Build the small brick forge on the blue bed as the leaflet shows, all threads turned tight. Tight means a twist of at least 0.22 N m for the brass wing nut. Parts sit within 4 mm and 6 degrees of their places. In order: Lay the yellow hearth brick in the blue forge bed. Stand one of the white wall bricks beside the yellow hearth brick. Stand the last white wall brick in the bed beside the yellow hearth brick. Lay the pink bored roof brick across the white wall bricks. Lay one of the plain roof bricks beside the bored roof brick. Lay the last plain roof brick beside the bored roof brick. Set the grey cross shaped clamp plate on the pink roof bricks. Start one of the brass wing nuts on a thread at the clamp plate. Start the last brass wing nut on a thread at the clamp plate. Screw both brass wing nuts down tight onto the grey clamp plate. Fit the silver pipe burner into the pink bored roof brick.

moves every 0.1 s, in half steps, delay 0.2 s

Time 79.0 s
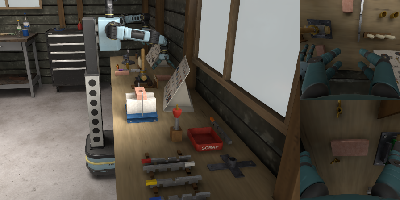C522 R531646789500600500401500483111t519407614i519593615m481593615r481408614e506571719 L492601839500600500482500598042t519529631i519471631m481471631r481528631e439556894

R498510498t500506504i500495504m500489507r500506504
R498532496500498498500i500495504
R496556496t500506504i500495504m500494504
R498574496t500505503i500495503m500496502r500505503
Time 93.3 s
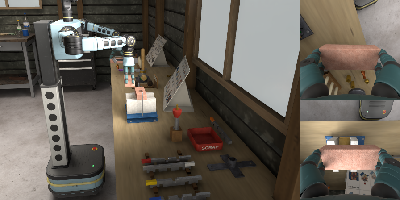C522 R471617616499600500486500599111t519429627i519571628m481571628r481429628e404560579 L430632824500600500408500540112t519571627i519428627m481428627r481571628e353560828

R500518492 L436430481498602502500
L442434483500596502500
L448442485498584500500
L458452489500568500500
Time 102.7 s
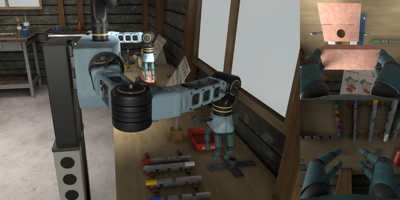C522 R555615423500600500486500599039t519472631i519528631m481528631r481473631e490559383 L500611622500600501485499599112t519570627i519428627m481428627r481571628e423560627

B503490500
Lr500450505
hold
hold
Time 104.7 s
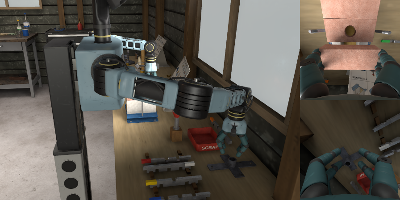C522 R581641470498600499401499516040t519472631i519528631m481528631r481473631e530565413 L502623618500600500485500599112t519570627i519428627m481428627r481571628e426560623

R531534568502448496500
R519522542502468498500
R512512522502482498500 Lt500460506m500554505r500451505
hold
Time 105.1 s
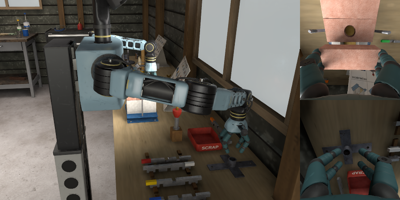C522 R586646481499600500401499488040t519472631i519528631m481528631r481473631e535570427 L502623618500600500485500599112t519570627i519428627m481428627r481571628e426560623

hold
hold
hold
hold
hold
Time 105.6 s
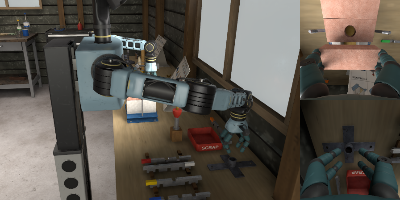C522 R587647481500600500401500486040t519472631i519528631m481528631r481473631e535571429 L502623617500600500485500599112t519570627i519428627m481428627r481571628e426560623

hold
R498498496 L498496496
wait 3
L498510498
L498524498
L498540498
L498548498
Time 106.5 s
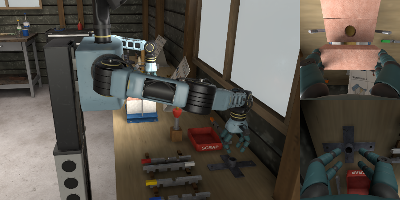C522 R587647481500600500401500486040t519472631i519528631m481528631r481473631e535571428 L502625617500600500485500599112t519570627i519428627m481428627r481571628e426560624

L496546498
L492538496500500498500
L494526496
L494514496
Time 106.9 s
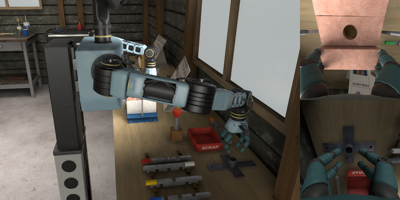C522 R587647481500600500401500486040t519472631i519528631m481528631r481473631e535571428 L502633617500600500485500599112t519570627i519428627m481428627r481571628e428559624

L496506498r500452505
hold
hold
hold
R502520500500498500500 Lt500480506i500530508m500527508r500476507
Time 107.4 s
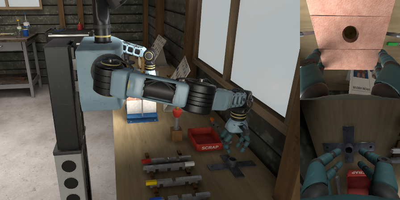C522 R587647481500600500401500486040t519472631i519528631m481528631r481473631e535571428 L502634617500600500485500599112t519570627i519428627m481428627r481571628e428559624

R504540504 L498498498t500501500i500501500m500501500r500501500
R504562504 Lt500502499i500498499m500498499r500502499
R500570502 L500496498t500502498i500497498m500498498r500502498
R500566498500500498500e496528526 L500494498t500501499i500499499m500499499
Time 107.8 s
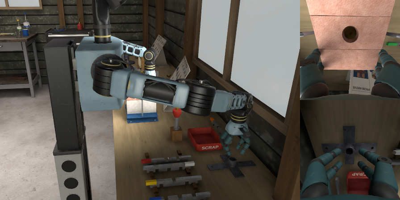C522 R587652482499600500401499485040t519472631i519528631m481528631r481473631e535574431 L501634617500600500485500599112t519573627i519426626m481426626r481573627e427559624

R498556498 L498490496
R498536498 L496476492
R498520498 L496458486t500502499i500498498m500498499r500503499
L496438482t500503499i500497499m500497499r500504499e488506496
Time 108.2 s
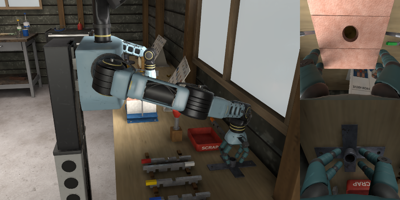C522 R588662482500600500401500485040t519472631i519528631m481528631r481473631e534578435 L501632617500600500485500599112t519574626i519425625m481425625r481573625e427558624

L494426476t500504498i500497498r500504498
R498500498 L494428478i500498499m500498499
L494440480500500502500
L496460486
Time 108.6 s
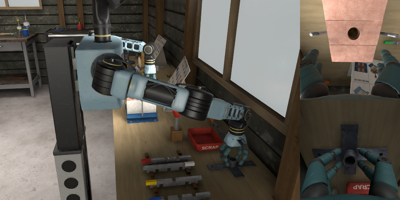C522 R588663482500600500401500485040t519472631i519528631m481528631r481473631e534578435 L501621614501600500485500599112t519578624i519422624m481422624r481577624e425559623

L498476492t500501500r500501500
hold
hold
hold
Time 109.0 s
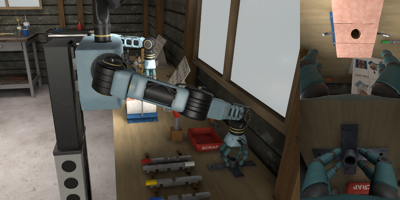C522 R588663482500600500401500485040t519472631i519528631m481528631r481473631e534578435 L501618613500600500485500599112t519579624i519422624m481422624r481578624e425559623

hold
Rt500504501i500496501m500495500r500505500
hold
Rt500504500i500495500m500495500r500505500
Rt500506500i500495500m500495500r500505500
Rt500506500i500494500m500495500r500505500
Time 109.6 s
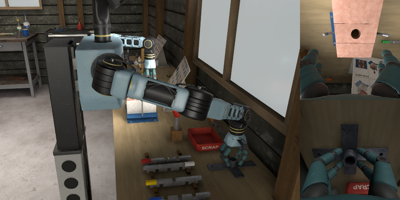C522 R588663482500600500401500485032t519476631i519524631m481523631r481477631e534578435 L501617613500600500485500599112t519579624i519422624m481422624r481579624e425559623

Rt500505500m500495500r500505500
Rt500505500i500495500m500495500r500505500
Rt500506500i500494500m500495500r500505500
Ri500494500m500495500r500505500
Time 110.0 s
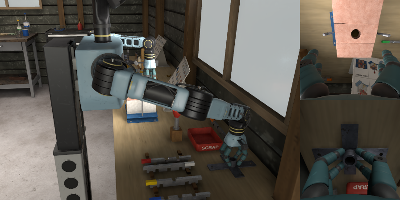C522 R588663482500600500401500485021t519482631i519519631m481518631r481482631e534578435 L501617613500600500485500599112t519579624i519422624m481422624r481579624e425559623

Rt500505500i500494500m500495500r500505500
Rt500506500i500494500m500499500r500500499
Rt500501500i500497500
Rt500504498i500494497m500492497r500508497
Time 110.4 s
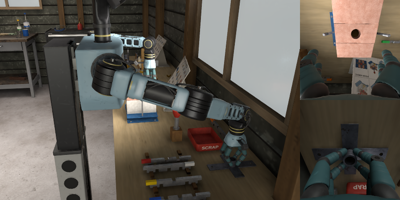C522 R588663482500600500401500485009t519487632i519513632m481516632r481484631e534578435 L501617613500600500485500599112t519579624i519422624m481422624r481579624e425559623

Rt500507496i500489495m500487495r500514495
R498490498i500489495m500486495
R498474498m500488495
R498448498t499506498i500489495m500488495r500513495
R496418496t499506497i500489494m500486494r500515494
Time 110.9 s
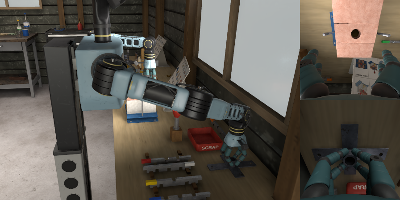C522 R588661482500600500401500485004t519490630i519510630m481514631r481486631e534578434 L501618613500600500485500599112t519579624i519422624m481422624r481579624e425559623

R494390484500512500500t499507497i500487494m500484493r500516493
R487372462500528500500i500487494r500517493
R481372434500552500500e489434420
R475384406500572500500e472438400
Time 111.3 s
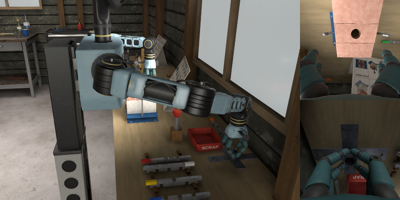C522 R587648480501600500400501491000t519492629i519508629m481513631r481486631e535571428 L501618613500600500485500599112t519579624i519422624m481422624r481579624e425559623

R468398388500588502500e460448395
R466410379500596502500e452458397
R466416377500600502500e444468403
R466420377500600502500e439470409
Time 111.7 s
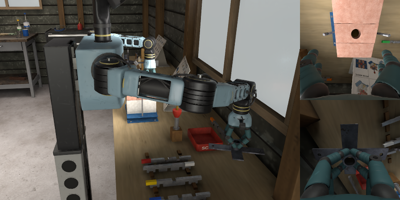C522 R583631464501600500406501534000t519492629i519508629m481513631r481486631e529562411 L501617613500600500485500599112t519579624i519422624m481422624r481579624e425559623

R464422379500600502500e435472417 Le502504502
R466420381500598500500e433472425
R466426387500592500500
R470432398500584502500
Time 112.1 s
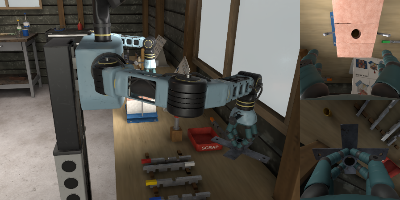C522 R578617442501600500443501582000t519492629i519508629m481513631r481486631e519557396 L501617612500600500485500599112t519579624i519422624m481422624r481579624e425559623

R475444414500570502500
R481454432500556502500
R485466454500538500500
R490478472500524500500
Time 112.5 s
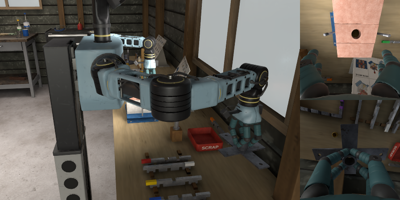C522 R574609430500600500475500597000t519492629i519508629m481513631r481485631e510555388 L501617612500600500485500599112t519579624i519422624m481422624r481579624e425559623

hold
hold
R498494498
hold
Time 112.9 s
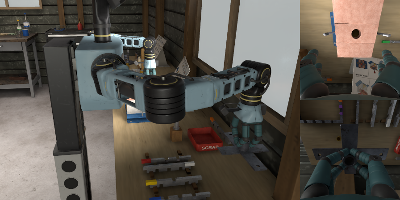C522 R573607426500600500485500599000t519492629i519508629m481513631r481486631e507555386 L501617612500600500485500599112t519579624i519422624m481422624r481579624e425559623

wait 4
R496496502
R496496504
hold
hold
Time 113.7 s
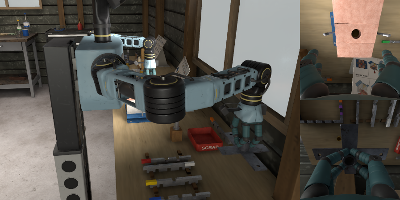C522 R573607426500600500485500599000t519492629i519508629m481513631r481486631e508555386 L501617612500600500485500599112t519579624i519422624m481422624r481579624e425559623

hold
hold
B500501500
B499505500
B497510500
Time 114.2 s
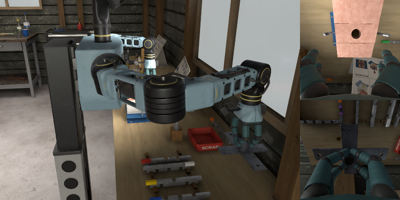C522 R573607426500600500485500599000t519492629i519508629m481513631r481486631e508555387 L501617612500600500485500599112t519579624i519422624m481422624r481579624e425559623

B495516500
B493521500
B492527500
B491532500
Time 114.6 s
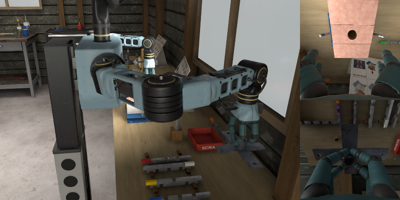C522 R571607432500600500485500599000t519492629i519508629m481513631r481485631e505555392 L498617618500600501485499599112t519579624i519422624m481422624r481579624e422559628

B489537500
B487542501
L496500502 B486546501
B486550500
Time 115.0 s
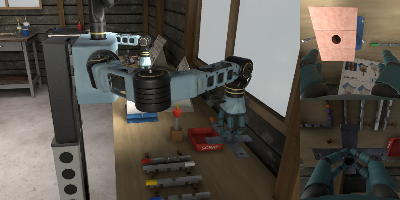C522 R565607446500600500485500599000t519492629i519508629m481513631r481485631e499555406 L492617632500600501485499599112t519579624i519422624m481422624r481579624e416559643

B484554500
B483558500
B482561501
B481564501
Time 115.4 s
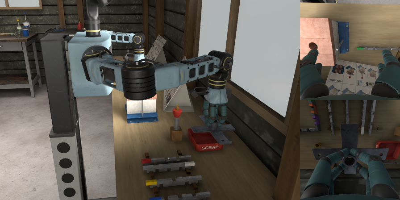C522 R554607470500600500485500599000t519492629i519508629m481513631r481485631e489555427 L481617656500600500485499599112t519579624i519422624m481422624r481579624e406559663

B480567501
B480569500
B480570500
B479571500
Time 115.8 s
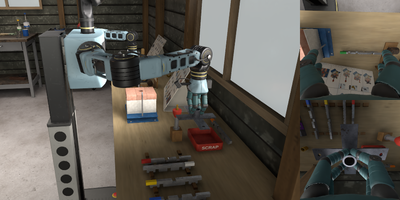C522 R541607497500600500485500599000t519492629i519508629m481513631r481486631e478555453 L468617682500600500485500599112t519579624i519422624m481422624r481579624e394559689

B478572500
B478573500
B478573501
B478573501
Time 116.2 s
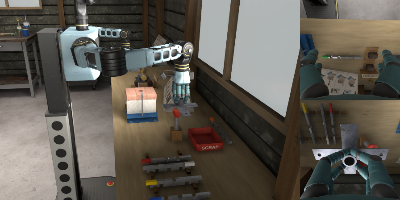C522 R530607522500600500485500599000t519492629i519508629m481513631r481486631e465555482 L457617707500600500485500599112t519579624i519422624m481422624r481579624e381559718

B479572501
B479571500
B480569500
B480567500
